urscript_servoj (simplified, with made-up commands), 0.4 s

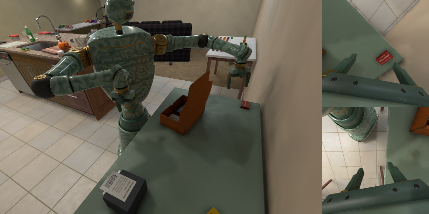R joints 98 30 -93 125 121 -107 166, 367 -86 138, 0 0 -100, 60 80 0, 69. L joints 68 87 -63 77 119 -93 -2, 427 631 129, 14 0 -99, 33 94 4, 105. Torso joints 289. Base. Camera 1040 -147 638, -74 29 -60, 39 92 -5
right: servoj([1.7090, 0.5292, -1.6228, 2.1835, 2.1080, -1.8593, 2.8923])
right: rq_move(96)
left: servoj([1.1848, 1.5185, -1.0932, 1.3468, 2.0725, -1.6264, -0.0314])
left: rq_move(11)
set_torso([0.289])
set_base([0.000, 0.000, 0.0000])

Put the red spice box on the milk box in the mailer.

left: servoj([1.1863, 1.4701, -1.0774, 1.3095, 1.9111, -1.5118, 0.4894])
set_base([0.000, 0.000, -0.0002])
